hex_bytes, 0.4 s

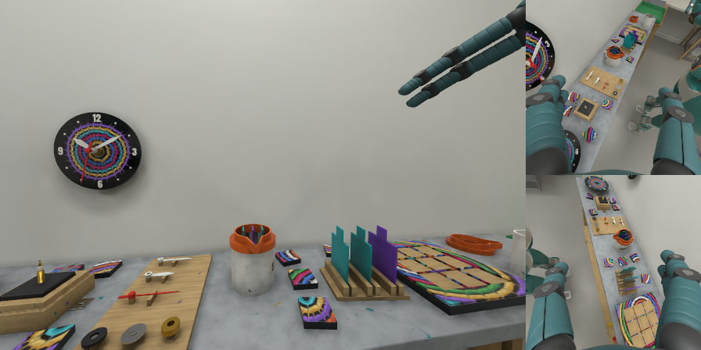R 218 -90 196, -73 63 26, 11 -26 96, 126, tips 0 -75 146, 12 74 147, -12 74 147. L -359 -112 173, 72 58 38, 52 -8 -85, 126, tips 0 75 145, 12 -74 147, -12 -74 147. Base. Camera 237, 0 5 100, 100 0 0

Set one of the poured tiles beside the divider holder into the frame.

8008008008008008000008008008008008008008008008008008008008008008000008008008008008008008008008008BB9E77F6
